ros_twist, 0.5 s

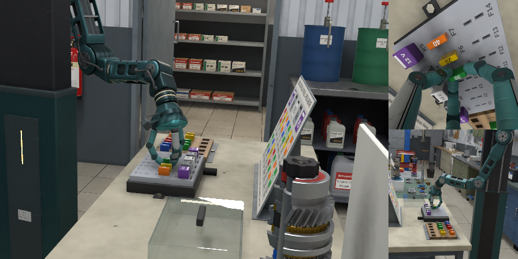R -98 -431 69, 3 -8 -100, 74 67 -3, 17, tips 0 -10 152, 24 14 151, -10 6 153. Base. Camera -1278 -896 480, 92 31 -25, 33 -94 5

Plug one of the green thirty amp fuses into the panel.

twist: {linear: {x: 0.001, y: 0.002, z: -0.018}, angular: {x: -0.07, y: -0.02, z: -0.01}}
gripper: {position: 0.001}
thumb: {thumb_x: -0.002, thumb_y: 0.004, thumb_z: -0.004}
index: {index_x: -0.003, index_y: -0.001, index_z: -0.002}
middle: {middle_x: 0.002, middle_y: -0.002, middle_z: -0.003}
cmd_vel: {linear: {x: 0.000, y: 0.000}, angular: {z: 0.000}}
